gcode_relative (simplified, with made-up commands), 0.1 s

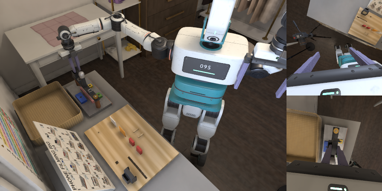R 125 -760 213, 0 0 -100, -86 52 0, 21. L 325 183 536, 0 0 -100, 0 -100 0, 128. Base. Camera 915 -40 1052, -63 -22 -75, -32 95 -1

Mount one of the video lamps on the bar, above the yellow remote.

T1 G91 G1 X0.4 Y-0.4 Z-1.5 A0.0 B0.0 C0.0 S16.4
